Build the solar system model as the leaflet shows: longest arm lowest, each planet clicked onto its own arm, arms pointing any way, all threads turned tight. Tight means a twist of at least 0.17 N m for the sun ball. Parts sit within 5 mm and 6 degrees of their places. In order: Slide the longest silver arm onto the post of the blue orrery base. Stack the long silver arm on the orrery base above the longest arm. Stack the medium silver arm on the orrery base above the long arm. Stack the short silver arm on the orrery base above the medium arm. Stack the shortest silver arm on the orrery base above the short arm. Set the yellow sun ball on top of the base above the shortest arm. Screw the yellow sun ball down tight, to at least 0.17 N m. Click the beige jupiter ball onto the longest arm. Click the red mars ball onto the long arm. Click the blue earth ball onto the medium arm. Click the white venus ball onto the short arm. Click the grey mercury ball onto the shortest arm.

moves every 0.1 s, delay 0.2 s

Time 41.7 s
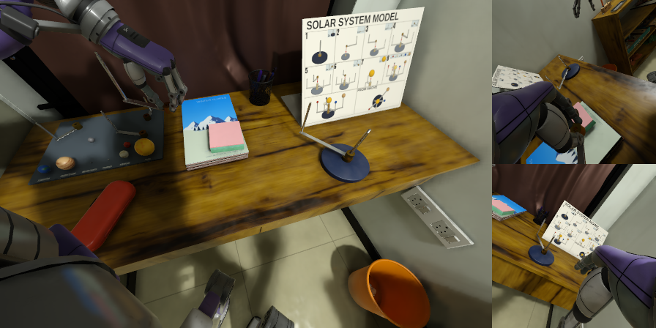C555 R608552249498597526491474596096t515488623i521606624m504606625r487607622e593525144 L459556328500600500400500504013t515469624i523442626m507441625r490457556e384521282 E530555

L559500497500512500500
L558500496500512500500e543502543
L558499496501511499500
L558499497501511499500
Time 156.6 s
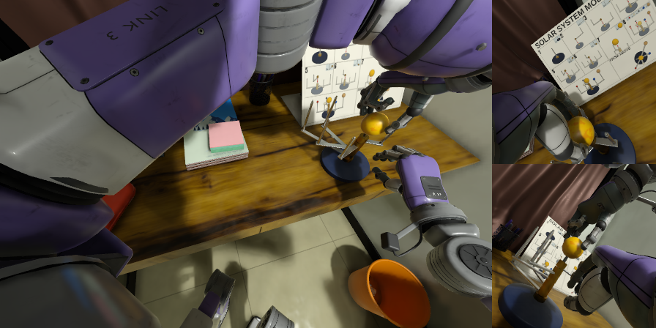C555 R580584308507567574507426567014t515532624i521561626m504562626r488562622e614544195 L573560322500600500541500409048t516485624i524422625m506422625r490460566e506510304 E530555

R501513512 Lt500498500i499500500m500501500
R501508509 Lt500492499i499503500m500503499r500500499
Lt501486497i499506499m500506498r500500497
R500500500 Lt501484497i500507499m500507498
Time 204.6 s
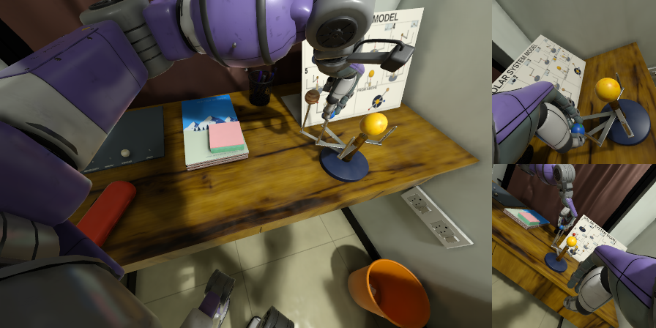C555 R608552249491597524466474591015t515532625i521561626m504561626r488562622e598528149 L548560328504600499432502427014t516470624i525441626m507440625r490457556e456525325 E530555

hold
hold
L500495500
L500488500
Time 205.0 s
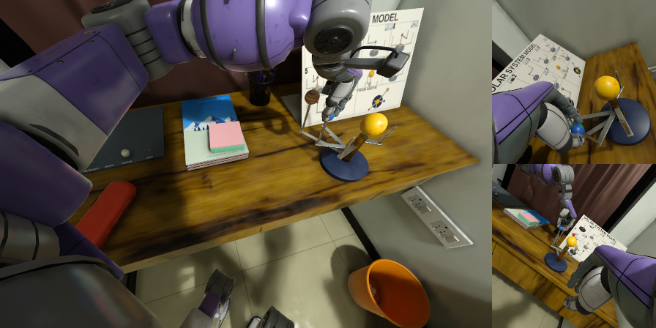C555 R608552249491597524466474591015t515532625i521561626m504561626r488562622e598528149 L548561328504600499432502427014t515470624i525441626m507440625r490457556e456526325 E530555

L501483500
L500483500
L500489500
hold
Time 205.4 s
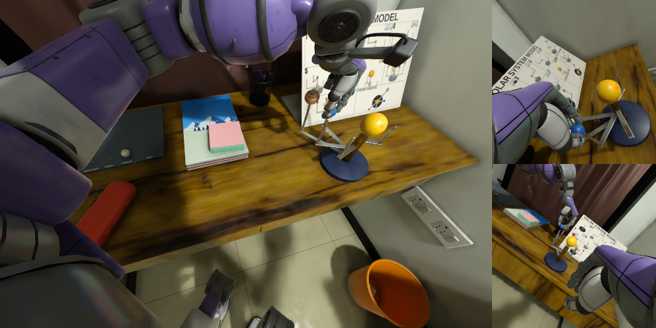C555 R608552249491597524466474591015t515532625i521561626m504561626r488562622e598528149 L548557328504600499432502427014t515470624i525441626m507440625r490457556e456524325 E530555

hold
hold
L500505500
L500510499
L500513499e499502500
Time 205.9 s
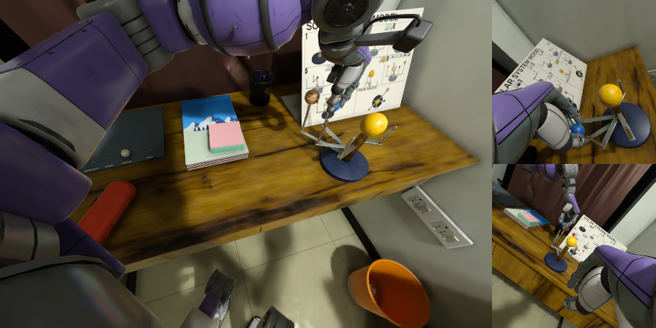C555 R608552249491597524466474591015t515532625i521561626m504561626r488562622e598528149 L548554328504600499432502427014t515470624i525441626m507440625r490457556e457522325 E530555

L500512500e499503500
L500509500e499504500
L500507500e499504500
L500506500
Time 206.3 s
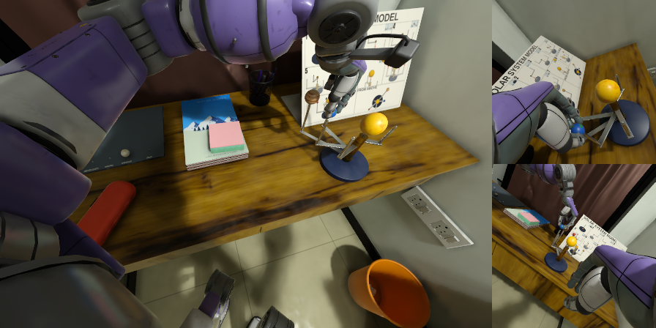C555 R608552249491597524466474591015t515532625i521561626m504561626r488562622e598528149 L548559328504600499432502427014t515470624i525441626m507440625r490457556e456524325 E530555

L500505500
L500503500
L500502500
hold
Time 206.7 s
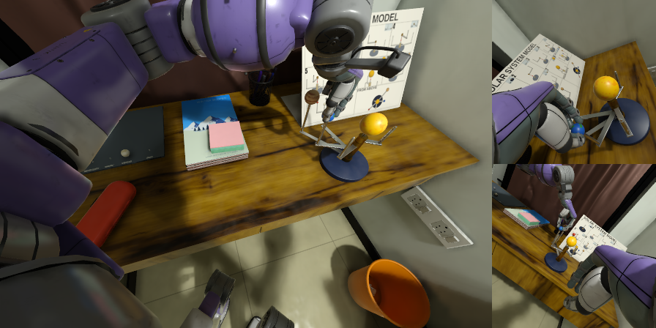C555 R608552249491597524466474591015t515532625i521561626m504561626r488562622e598528149 L548561328504600499432502427014t515470624i525441626m507440625r490457556e456525325 E530555

hold
L500504500t502482494i497511496
L499508500t503478492i497513495m499508496
L499511500t503477492m499509496
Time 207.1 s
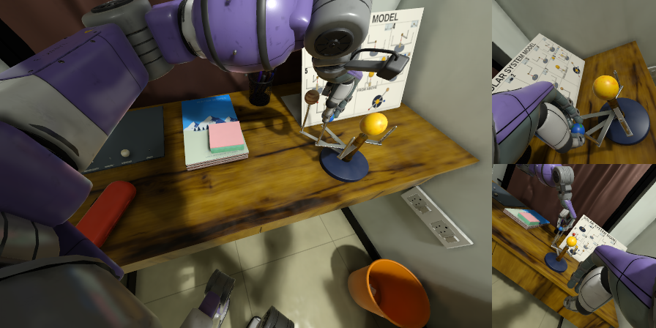C555 R608552249491597524466474591015t515532625i521561626m504561626r488562622e598528149 L548562328504600499432502427014t515470624i525441626m507440625r490457556e456525325 E530555

L499512500
L499512500
Lt502478493m500510496
hold
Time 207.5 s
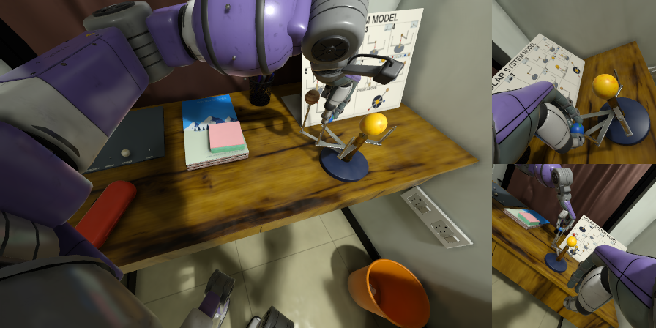C555 R608552249491597524466474590015t515532625i521561626m504561626r488562622e599528150 L548563328505600500432503427014t515470624i524441626m506440625r490457556e456527325 E530555

hold
L500505500
L500499500
L500494500
L500491500
L500492500
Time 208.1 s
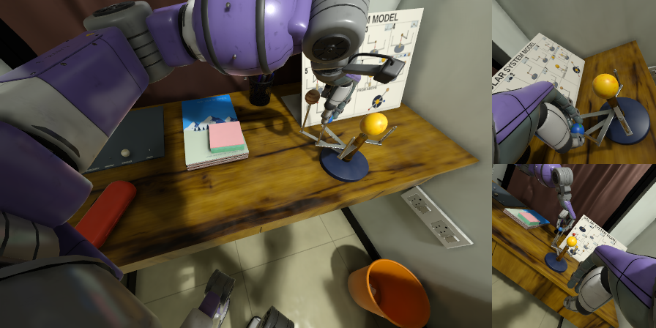C555 R608552249491597524466474591015t515532625i521561626m504561626r488562622e598528149 L548563328504600499432502427014t515470624i524442626m506441625r490457556e456526325 E530555

hold
hold
hold
L498501501
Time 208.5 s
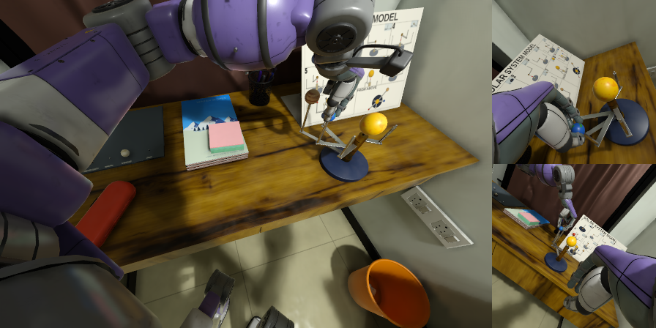C555 R608552249491597524466474591015t515532625i521561626m504561626r488562622e598528149 L548561328504600499432502427013t516469624i525441626m506440626r490457556e456525325 E530555

L498503501t501484495i498510496m499508496
L499503501t500495499i499503499m500503499
Lt500501500i500499500m500499500
Lt500501500i500499500
Lt500501500i500498500m500498500
